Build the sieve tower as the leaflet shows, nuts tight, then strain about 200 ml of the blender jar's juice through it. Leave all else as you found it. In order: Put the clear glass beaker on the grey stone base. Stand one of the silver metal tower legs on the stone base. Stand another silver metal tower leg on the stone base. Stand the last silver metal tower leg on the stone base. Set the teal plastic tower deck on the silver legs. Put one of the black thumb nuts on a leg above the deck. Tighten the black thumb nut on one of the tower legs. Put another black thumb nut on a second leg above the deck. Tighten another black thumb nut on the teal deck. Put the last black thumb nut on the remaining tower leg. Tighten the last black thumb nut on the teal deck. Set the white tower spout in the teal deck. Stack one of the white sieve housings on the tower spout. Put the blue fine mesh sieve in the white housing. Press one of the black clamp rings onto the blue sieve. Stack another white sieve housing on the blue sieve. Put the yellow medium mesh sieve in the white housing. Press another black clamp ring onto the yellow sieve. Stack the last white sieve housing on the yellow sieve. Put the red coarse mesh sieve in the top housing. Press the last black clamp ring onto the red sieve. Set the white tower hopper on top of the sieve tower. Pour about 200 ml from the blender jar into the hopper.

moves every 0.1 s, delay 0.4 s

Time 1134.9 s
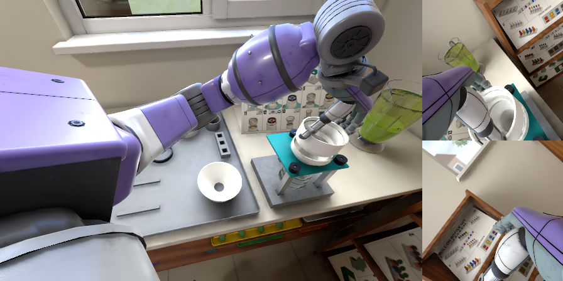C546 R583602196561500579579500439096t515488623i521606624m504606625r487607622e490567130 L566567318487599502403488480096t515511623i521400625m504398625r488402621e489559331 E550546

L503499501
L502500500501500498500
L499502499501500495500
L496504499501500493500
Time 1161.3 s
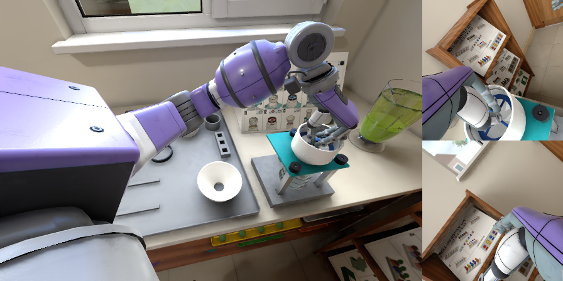C546 R582601196561500579579500439096t515488623i521606624m504606625r487607622e490566129 L565574318502600505412500547003t516465624i521452624m503444626r487452621e481564331 E550546

Lt499514500i500488501r500488500
Lt499510500i500493500m501496500r500492500
Lt500500501i500495501
Lt500494501
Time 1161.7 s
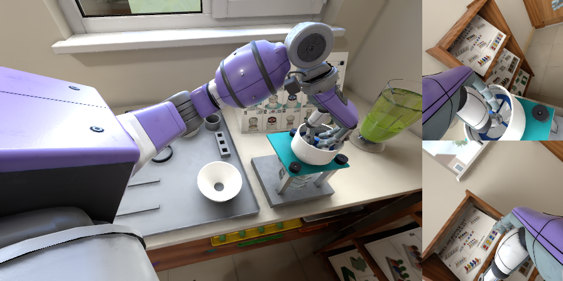C546 R582601196561500579579500439096t515488623i521606624m504606625r487607622e490566129 L565574318502600505412499547015t516470624i521443625m503437626r487444621e481564331 E550546

L500489500t501494500i501500500m500500499
L501469500t501490498i500504499m500502499
L501464500t500498500i501500500m499500500
L500479500i500498501m500499501
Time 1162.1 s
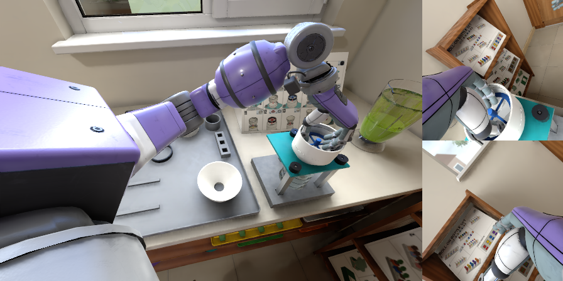C546 R582601196561500579579500439096t515488623i521606624m504606625r487607622e490566129 L565574318502600505412500547031t515479624i521434625m504433625r487434621e481564331 E550546

Lm500499501
Li500499500
hold
B501498503
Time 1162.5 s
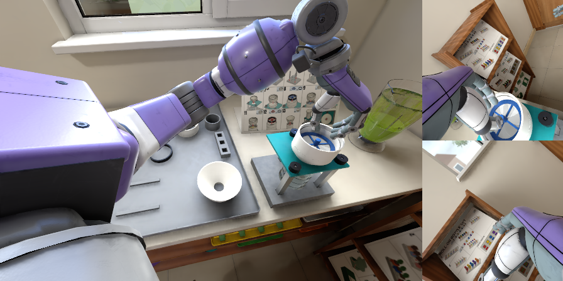C546 R582601196561500579579500439096t515488623i521606624m504606625r487607622e490566129 L565563318502600505412500547023t515472624i521434625m504433625r487433622e485559332 E550546

B504494513
B509489528
B514483542
B518478554
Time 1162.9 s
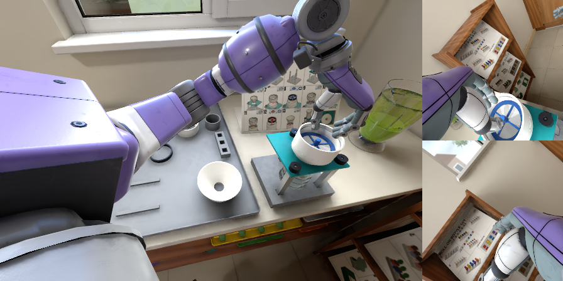C546 R582601196561500579579500439096t515488623i521606624m504606625r487607622e490566129 L565563318502600505412499547026t515474625i521433625m504433626r487433622e485558332 E550546

B521473564
B523471569
B524470573
B525470574
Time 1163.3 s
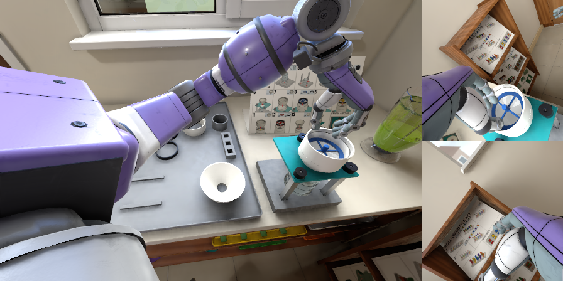C546 R583601196561500579579500439096t515488623i521606624m504606625r487607622e487566129 L565563318502600505412500547026t515474625i521432625m504433626r487433622e486558333 E550546

B525471572
B522474566
B519477559
B515481547
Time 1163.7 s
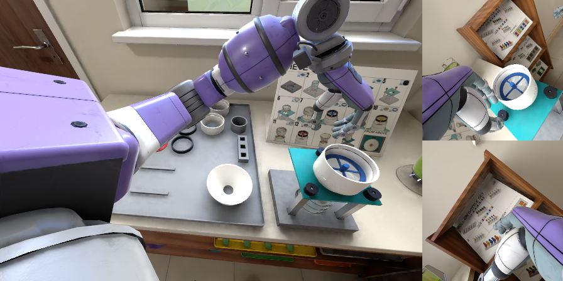C546 R583601196561500579579500439096t515488623i521606624m504606625r487607622e490566129 L565563318502600505412500547026t515474625i521432625m504433626r487433622e485558333 E550546

B511486534
B506492519
hold
hold
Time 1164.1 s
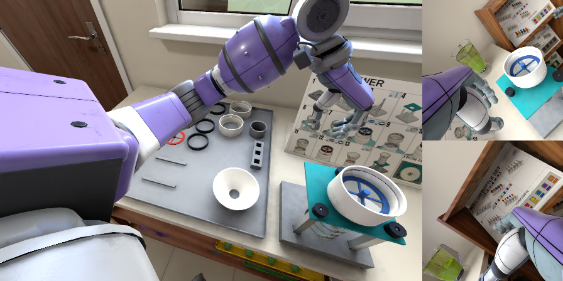C546 R582601196561500579579500439096t515488623i521606624m504606625r487607622e490566129 L565563318502600505412500547026t515474625i521432625m504433626r487433622e485558333 E550546

hold
hold
hold
L491505505499498500500t500503500i500497500m500497500r500497500
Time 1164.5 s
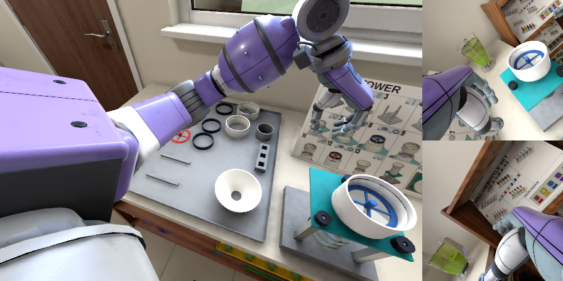C546 R582601196561500579579500439096t515488623i521606624m504606625r487607622e490566129 L565563318502600505412499547026t515474625i521432625m504433626r487433622e485558332 E550546

L481511510499495500500
L469518516498493500500r500497500
L462523520497491501500
L458525523497490501500
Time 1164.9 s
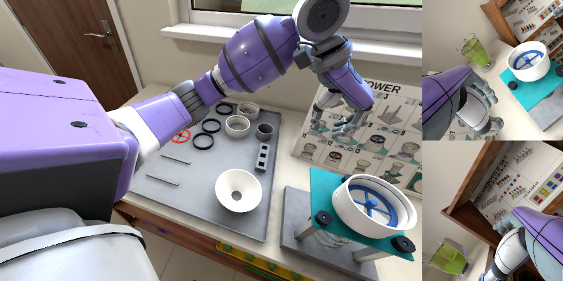C546 R582601196561500579579500439096t515488623i521606624m504606625r487607622e490566129 L564563319502600505411500547026t515474625i521432625m504433626r487432622e485558332 E550546

L457525523497490500500
L457525523497490500500
L458525523497490500500
L458526523497490500500
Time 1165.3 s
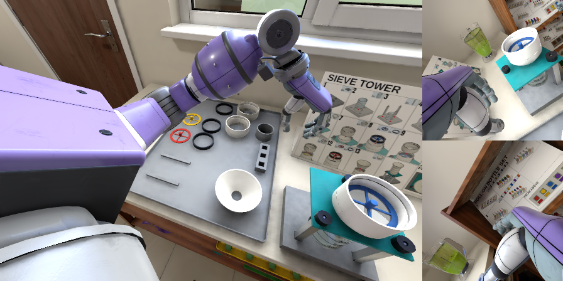C546 R582601196561500579579500439096t515488623i521606624m504606625r487607622e490566129 L551571326501600501407500536032t515476625i521430625m504430626r487429622e470563333 E550546

L457526523497490500500
L457525523497490500500
L457525522497490500500e458485483
L459526522497490500500e466494481
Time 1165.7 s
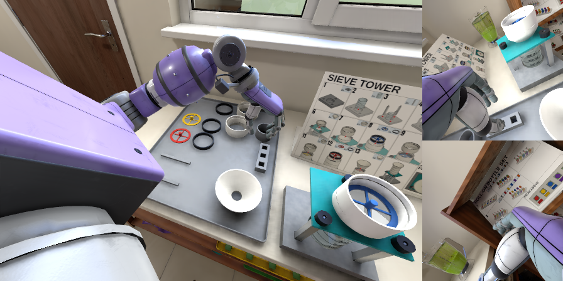C546 R582601196561500579579500439096t515488623i521606624m504606625r487607622e490566129 L530584337502600497402503520032t515476625i521430625m504430626r487429622e440563329 E550546

L459526522497490500500e474506478
L456526523497490500500
L456526522497490500500
L456527522497490500500
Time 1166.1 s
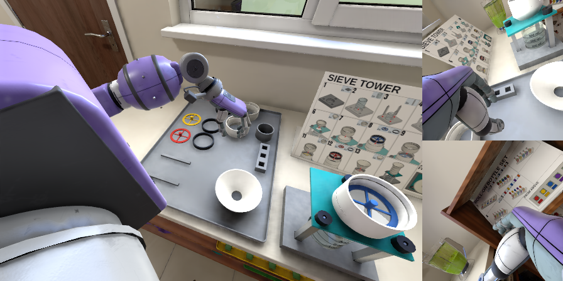C546 R582601196561500579579500439096t515488623i521606624m504606625r487607622e490566129 L515593345504600493400504507032t515476625i521430625m504430626r487429622e425558324 E550546

L459526521498490500500
L469525515498493501500
L483521508499496501500
L493513503
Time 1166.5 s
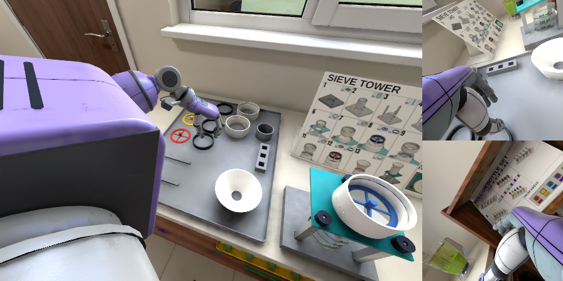C546 R582601196561500579579500439096t515488623i521606624m504606625r487607622e490566129 L496603355506599489401505492032t515476625i521430625m504430626r487429622e415563314 E550546

hold
hold
L501501500
hold
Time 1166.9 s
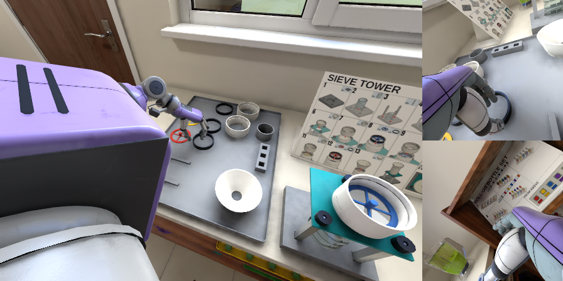C546 R582601196561500579579500439096t515488623i521606624m504606625r487607622e490566129 L485613361508599488402505482032t515477625i521430625m504430626r487429622e412568308 E550546

L500500500
Lt500508500i500507500m500491500r500507500
Lt500523500i500508501m500486501r500509501
Lt501526501i500508501m500484502r500509500
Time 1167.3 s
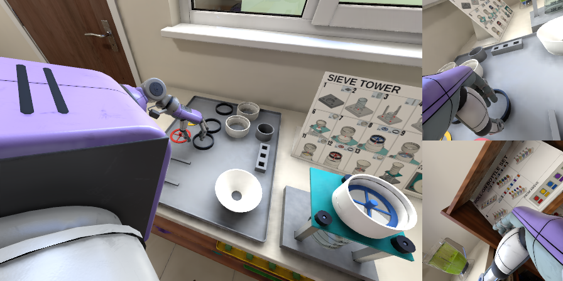C546 R582601196561500579579500439096t515488623i521606624m504606625r487607622e490566129 L485614361507599488402505482032t515477625i521430625m504430626r487429622e412568307 E550546

Lt502527498i500508500m500484501r500508499
Lt501525494m500486499
Lt500523492m500488498
hold
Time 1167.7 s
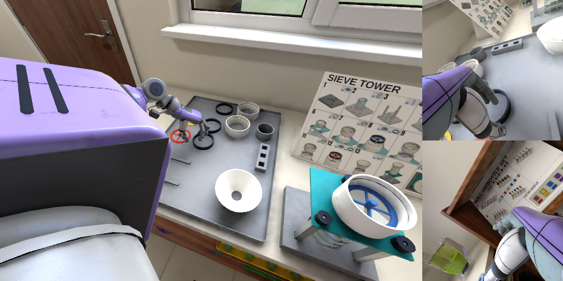C546 R582601196561500579579500439096t515488623i521606624m504606625r487607622e490566129 L485613361507599488402505482048t515491625i521436626m504419626r487436622e412568307 E550546

Lm500497499
hold
hold
L500509500
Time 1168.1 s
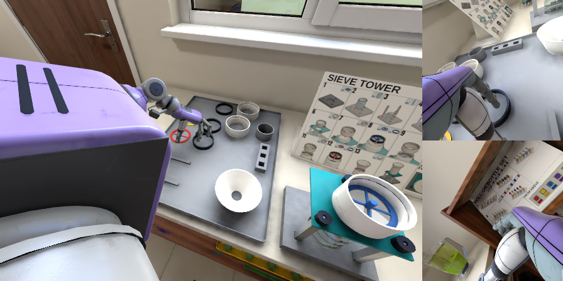C546 R582601196561500579579500439096t515488623i521606624m504606625r487607622e490566129 L485613361507599488402505482083t516520620i521442626m504402626r487442621e412568307 E550546

L500518500
L500518501
L500513501
L500507500
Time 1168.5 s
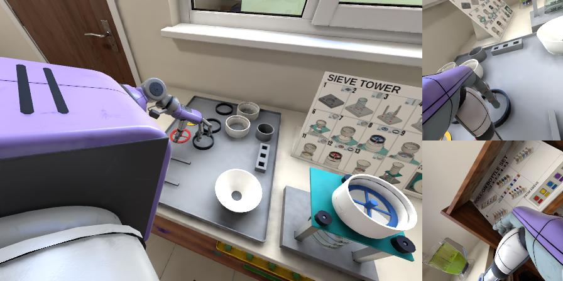C546 R582601196561500579579500439096t515488623i521606624m504606625r487607622e490566129 L485614361507599488402505482089t516526617i521443626m504400625r487442621e412568307 E550546

hold
L500502499499500500500r500500501
Li500500499
hold
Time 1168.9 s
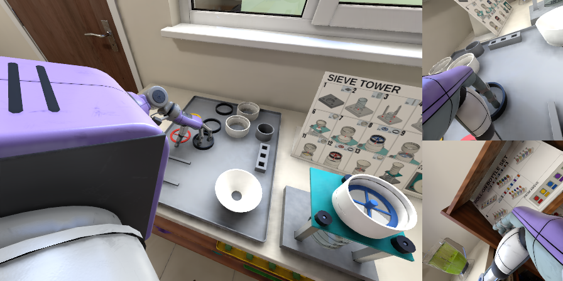C546 R582601196561500579579500439096t515488623i521606624m504606625r487607622e490566129 L485620361507599488402505482089t516526617i521443626m504400625r487442621e414570307 E550546

Li499506498m500495500r500501501
L499502499i499506498m500494499
Li500506498m500494499
Li500504498m500494499
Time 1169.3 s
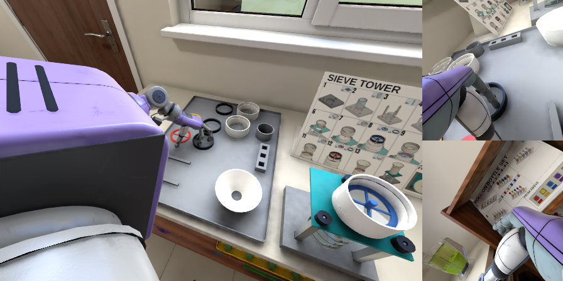C546 R582601196561500579579500439096t515488623i521606624m504606625r487607622e490566129 L485620361508599488402505482089t516526617i521443625m504400625r487443621e414571307 E550546

Li500503499m500494499
Li500503499m500495499
Li500503498m500494498
Lm500494498
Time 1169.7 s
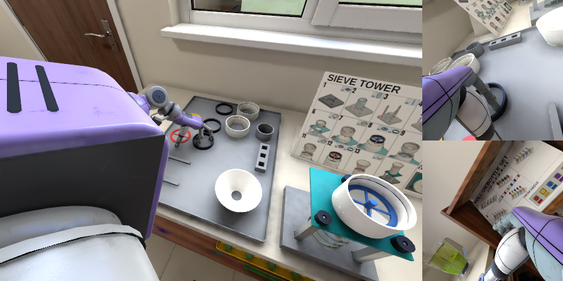C546 R582601196561500579579500439096t515488623i521606624m504606625r487607622e490566129 L485620361508599488402505482089t516526617i521450623m504394624r487444622e414571307 E550546

Li499504498
Li499505497m500494498
Li499505498
Lm499494499
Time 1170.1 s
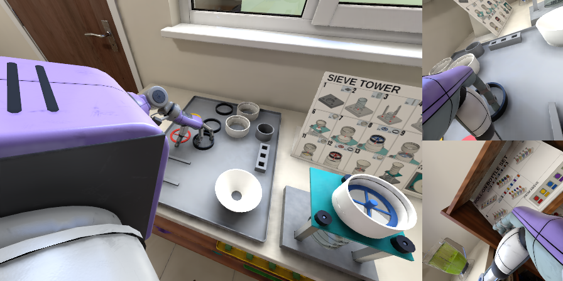C546 R582601196561500579579500439096t515488623i521606624m504606625r487607622e490566129 L485620361508599488402505482091t516526617i521451622m504391624r487444622e414571307 E550546

Lm498494498
Li500505498m497494499
L499502499
L499500499
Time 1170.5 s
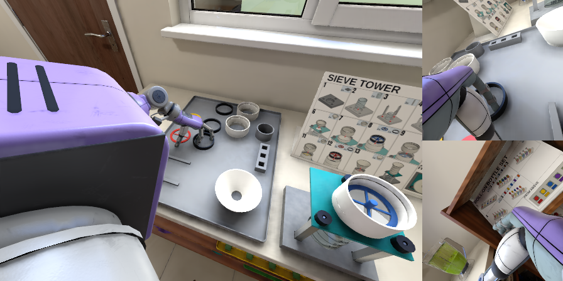C546 R582601196561500579579500439096t515488623i521606624m504606625r487607622e490566129 L485620361508599488402505482091t516526617i520451622m505390623r487444622e414571307 E550546

L499495499i500506497
L500480500m500494498
L502465500m501494498
L512461496500501500500i500504498m502494499
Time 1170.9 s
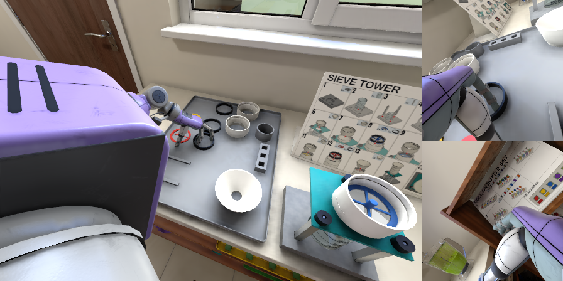C546 R582601196561500579579500439096t515488623i521606624m504606625r487607622e490566129 L485620361508599488402505482091t516526617i520450622m503389624r487444622e414571307 E550546

L525463491500502500500i500504498m502494498
L537469486500503499500
L544474482500504499500m499494498
L545477480500504499500m497494498e512479523
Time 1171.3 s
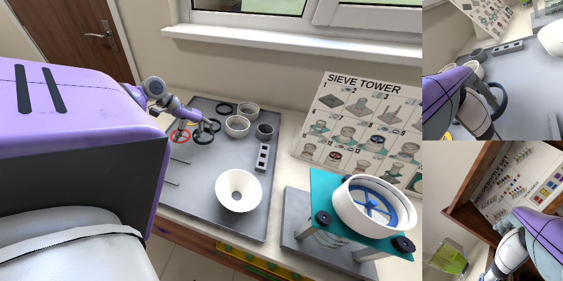C546 R582601196561500579579500439096t515488623i521606624m504606625r487607622e490566129 L486610361507599488402505482091t516526617i520451622m504390624r487444622e413568308 E550546

L546476478500504499500
L543476476500504498500m496494499
L542476475500504498500m497495499
L541476473499504498500
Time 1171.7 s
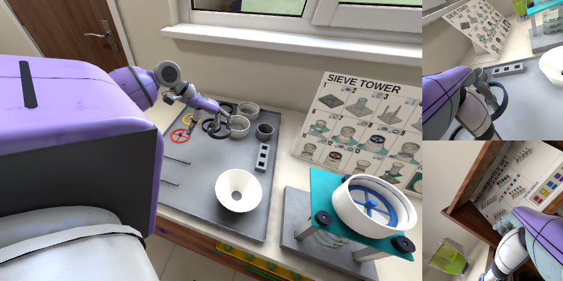C546 R582601196561500579579500439096t515488623i521606624m504606625r487607622e490566129 L505596353507599487401506488091t516526617i521451622m505389623r487444622e417559318 E550546

L541475471499504498500m499494498
L540475468500505499500m501494498
L537474467500505499500m503494499
L535474465500504498500m503494499
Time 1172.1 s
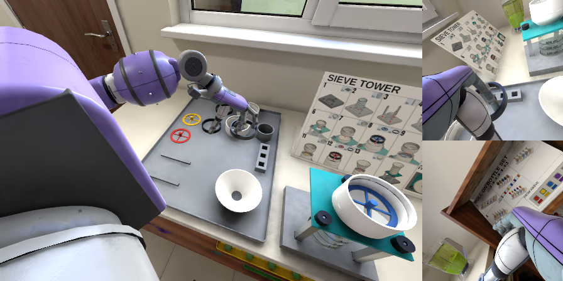C546 R583601196561500579579500439096t515488623i521606624m504606625r487607622e490567129 L520587344507599487400507493091t516526617i521450622m503390624r487444622e423553325 E550546

L534474463500504498500m503494498
L532475461500504499500m500494498
L530475460499505499500m497494498
L528475458499505499500
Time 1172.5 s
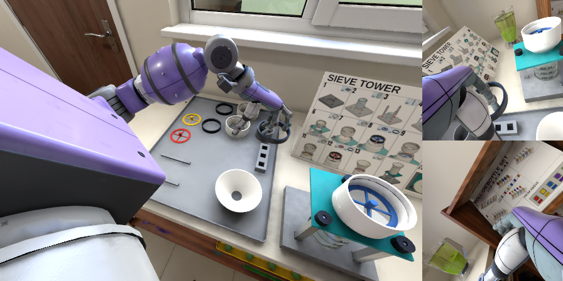C546 R582601196561500579579500439096t515488623i521606624m504606625r487607622e490567129 L537576330508599486400508500092t516526617i521450622m505389624r487444622e439559331 E550546

L526477458500504499500m496494499
L525483454500504499500m496494499
L523490452499504499500m497494498
L521495451499505499500m498494498
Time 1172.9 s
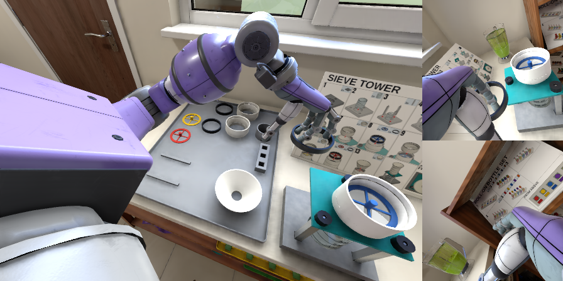C546 R582601196561500579579500439096t515488623i521606624m504606625r487607622e490566129 L550566313508599485401509506092t516526617i521450622m505389623r487444622e459562334 E550546

L518500452500505499500m500494498
L512510467m502494498
L506517483500501499500m503494498
L501513495m503494498
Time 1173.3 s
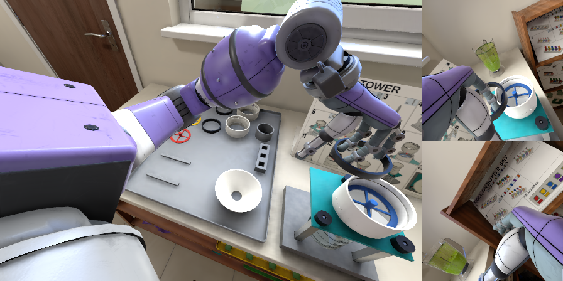C546 R582601196561500579579500439096t515488623i521606624m504606625r487607622e490566129 L561559293508598484401510512092t516526617i521450622m503390624r487444622e480561333 E550546

L500505499
Lm499495499
Lm496495499
hold
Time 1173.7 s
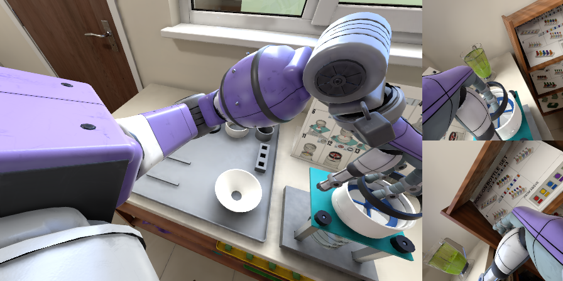C546 R582601196561500579579500439096t515488623i521606624m504606625r487607622e490566129 L565564280508598484402511516092t516526617i521450622m506389623r487444622e490563329 E550546

L500502501498500503500m496494498
L502505501497500507500m497494498
L503507501497500507500
L501510500m499494498
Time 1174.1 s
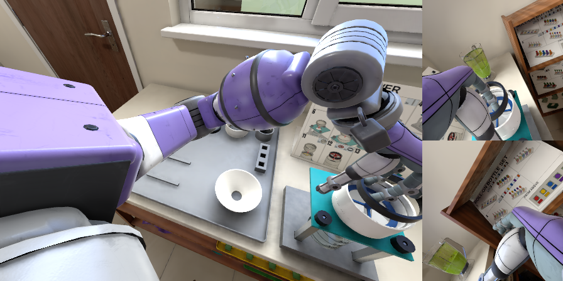C546 R582601196561500579579500439096t515488623i521606624m504606625r487607622e490566129 L565564280509598484402511516092t516526617i521450622m505389624r487444622e489564328 E550546

L499509500m501494498
L499505500m503494499
L499503500m503495499
L500504500m503495499
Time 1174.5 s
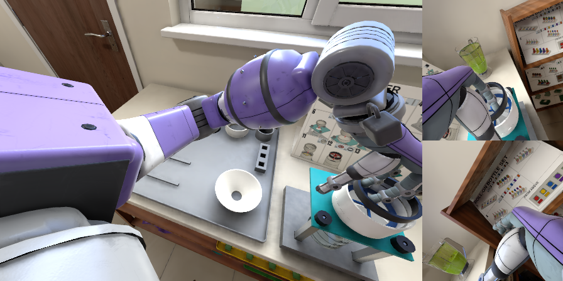C546 R582602196561500579579500439096t515488623i521606624m504606625r487607622e490566129 L566566281501598481401504515092t516526617i521450622m502390623r487444622e491564328 E550546

L501503500m500494498
L502501500m497494499
L502502499500500499500
L500504500500500497500m496494499
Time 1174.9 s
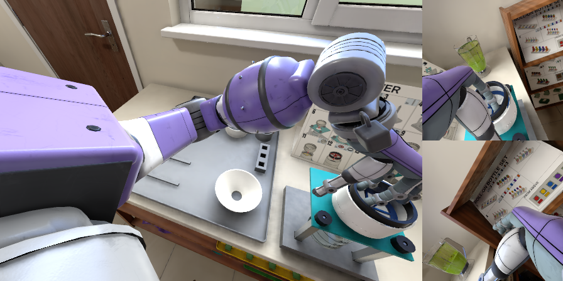C546 R582601196561500579579500439096t515488623i521606624m504606625r487607622e490566129 L565569281501598481401504515092t516526617i521450622m506389623r487444622e489566328 E550546

L499506501499500496500m496494498
L499507501499500496500
L499509501499500497500
L499510500m497494499
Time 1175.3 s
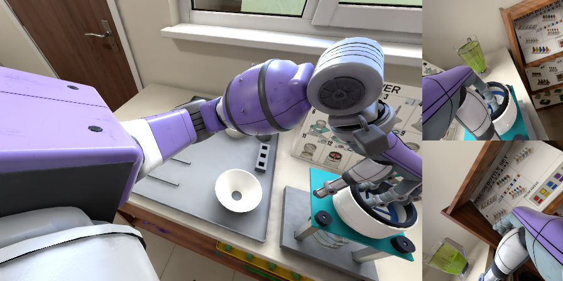C546 R582601196561500579579500439096t515488623i521606624m504606625r487607622e490566129 L566570280503598481401506516092t516526617i521451622m505389624r487444622e489566327 E550546

L499510500i500503499m498494498
L499511500m499494498
L500510500
Lm501495499
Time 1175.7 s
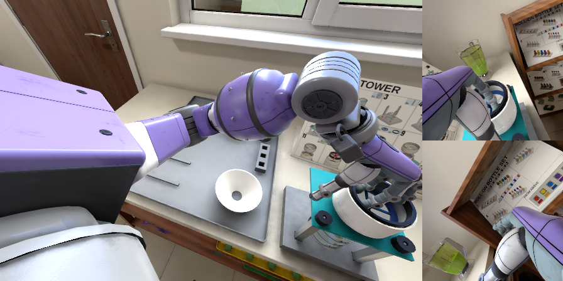C546 R583601196561500579579500439096t515488623i521606624m504606625r487607622e490566129 L566572281509597479402512516091t516526617i521451622m503390624r487444622e485569327 E550546

Lm502496500
Lm502497500
hold
Li501498501m501496499r500497500
